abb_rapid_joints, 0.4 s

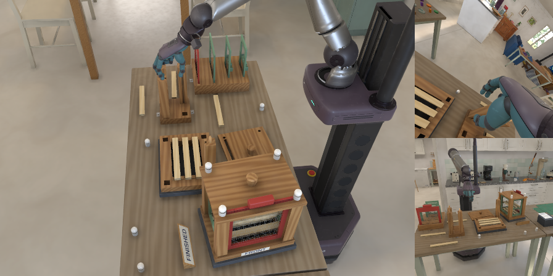R joints 33 36 45 87 -44 34 28, 659 -8 1125, 0 0 -100, 100 -1 0, 48, tips 15 15 125, 24 78 126, 6 78 125, -10 40 66, -21 39 60. Torso joints 761. Base. Camera 643 1077 1915, -7 -69 -72, -99 10 0
MoveAbsJ [33.5,35.7,45.3,86.7,-44.0,34.2,28.1], vmax, fine, tool0;
g_MoveTo 48.1;
Set_thumb [14.6,15.2,124.7];
Set_index [23.9,78.1,126.0];
Set_middle [6.5,78.5,125.3];
Set_ring [-10.0,40.5,65.8];
Set_little [-21.5,38.8,59.8];
Set_torso [761.2];
Set_base [0.0,0.0,0.0];

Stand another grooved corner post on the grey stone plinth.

MoveAbsJ [40.8,45.8,47.8,77.1,-42.9,35.5,14.2], vmax, fine, tool0;
g_MoveTo 48.4;
Set_thumb [14.6,15.3,124.7];
Set_index [23.9,78.5,125.9];
Set_middle [6.4,79.0,125.3];
Set_ring [-10.1,40.4,65.4];
Set_little [-21.2,38.7,59.9];
Set_base [0.0,-0.1,0.0];
